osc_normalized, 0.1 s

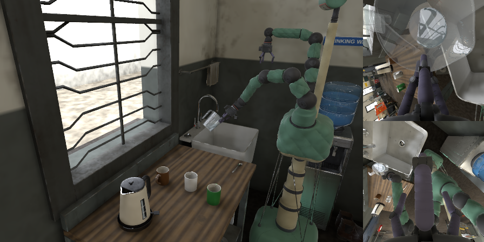R 408 -307 659, 0 0 -100, -50 -87 0, 102. L 639 69 207, 56 48 -68, 10 -85 -52, 8. Camera 23 1877 940, 44 -82 -36, -88 -48 1

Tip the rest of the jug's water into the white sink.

[0.000, 0.000, 0.000, 0.000, 0.000, 0.000, -1.00, 0.018, -0.052, -0.012, 0.052, -0.051, -0.010, 1.00]
